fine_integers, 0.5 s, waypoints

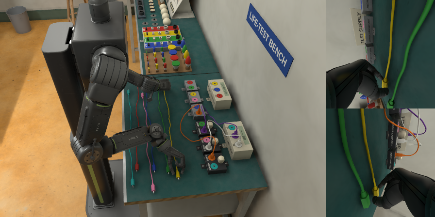R 294 -270 17, -2 -75 -67, 100 1 -5, 13, tips 12 21 104, 13 58 105, 5 36 62, -8 34 56, -18 33 50. L 300 285 15, -1 74 -67, -100 3 5, 13, tips 12 -21 105, 12 -57 106, 6 -36 62, -8 -34 55, -17 -33 50. Base. Camera 157 -894 1050, 8 70 -71, 99 -12 0
29358,-27041,1661,17040,17663,-8163,1322,1233,2109,10428,1276,5754,10507,546,3629,6233,-805,3380,5563,-1805,3267,5006,30012,28463,1523,-16945,17782,8059,1261,1229,-2128,10466,1232,-5653,10578,551,-3645,6234,-820,-3407,5521,-1746,-3259,5024,0,0,0

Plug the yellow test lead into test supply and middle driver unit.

29344,-27050,949,17003,17759,-8193,251,1247,2854,10430,1271,5100,10513,542,3617,6287,-806,3382,5576,-1790,3267,5011,29937,28470,802,-16928,17808,8045,0,1278,-3044,10471,1360,-4458,10448,547,-3639,6236,-823,-3412,5512,-1724,-3260,5040,-4,5,0
